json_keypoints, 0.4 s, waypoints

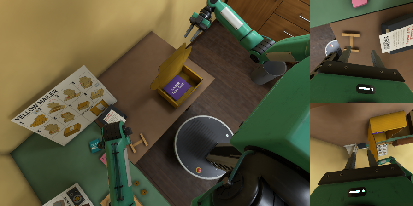R 587 -275 977, 0 86 -51, -100 0 0, 36. L 446 376 924, 0 -1 -100, 93 -37 1, 63. Base. Camera 267 288 1694, 24 -18 -95, -72 -70 -6
{"right": {"points": [587.2, -378.3, 1038.4, 614.6, -275.2, 976.6, 558.8, -275.4, 976.8]}, "left": {"points": [446.1, 376.7, 1043.6, 485.0, 360.1, 923.8, 407.7, 391.3, 923.4]}, "base": [0.0, 0.0, 0.000]}

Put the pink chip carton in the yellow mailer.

{"right": {"points": [587.3, -377.9, 1038.4, 614.7, -274.9, 976.6, 558.9, -275.1, 976.8]}, "left": {"points": [461.2, 505.5, 1039.0, 503.5, 503.2, 919.3, 420.2, 506.8, 918.8]}, "base": [0.0, 0.1, 0.000]}
